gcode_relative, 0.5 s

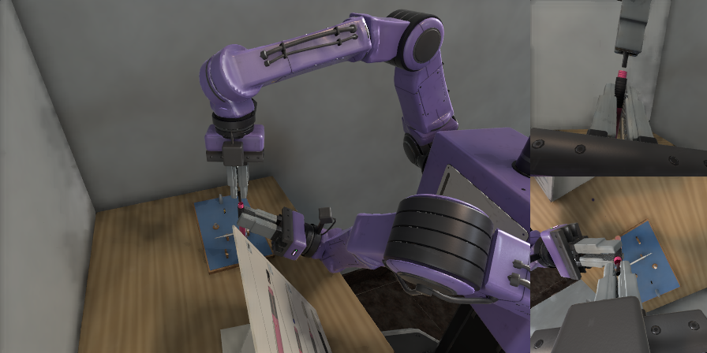R 535 -97 239, 0 0 -100, 99 -15 0, 7. L 526 -95 172, 90 -14 42, -15 -99 0, 12. Base. Camera 536 384 585, -9 -83 -55, -99 11 -1

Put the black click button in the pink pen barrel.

T1 G91 G1 X-0.3 Y0.6 Z-18.1 A0.0 B0.0 C0.0 S0.0
T2 G91 G1 X0.0 Y0.0 Z0.0 A0.0 B0.0 C0.0 S0.5
